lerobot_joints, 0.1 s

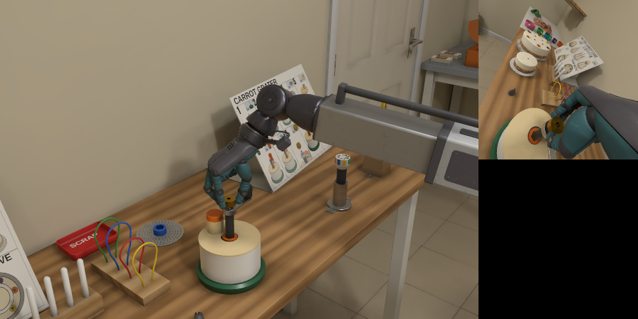R joints -10 97 200 27 -71 -48, 763 224 1072, 0 0 -100, 56 83 0, 23, tips 14 27 122, 24 63 123, 6 65 122, -7 29 64, -17 31 57. Torso joints 691. Base. Camera 131 945 1635, 57 -69 -44, -77 -63 -2
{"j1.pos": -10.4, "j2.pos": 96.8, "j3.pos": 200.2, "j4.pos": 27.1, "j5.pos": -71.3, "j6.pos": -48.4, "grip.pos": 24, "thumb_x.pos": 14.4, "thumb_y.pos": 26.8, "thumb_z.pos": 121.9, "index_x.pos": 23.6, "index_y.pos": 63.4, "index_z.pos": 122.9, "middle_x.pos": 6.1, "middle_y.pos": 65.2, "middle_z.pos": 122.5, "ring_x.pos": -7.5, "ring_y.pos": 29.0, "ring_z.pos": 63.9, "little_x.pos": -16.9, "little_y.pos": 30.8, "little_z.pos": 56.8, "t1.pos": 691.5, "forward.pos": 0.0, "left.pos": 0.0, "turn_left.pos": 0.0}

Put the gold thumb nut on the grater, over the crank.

{"j1.pos": -14.3, "j2.pos": 97.1, "j3.pos": 166.6, "j4.pos": 8.7, "j5.pos": -61.0, "j6.pos": -14.4, "grip.pos": 9, "thumb_x.pos": 16.9, "thumb_y.pos": 41.6, "thumb_z.pos": 117.7, "index_x.pos": 22.9, "index_y.pos": 55.5, "index_z.pos": 121.1, "middle_x.pos": 5.6, "middle_y.pos": 59.0, "middle_z.pos": 120.1, "ring_x.pos": -7.8, "ring_y.pos": 29.3, "ring_z.pos": 62.2, "little_x.pos": -16.2, "little_y.pos": 30.8, "little_z.pos": 57.7, "t1.pos": 691.4, "forward.pos": -0.2, "left.pos": 0.0, "turn_left.pos": 0.0}
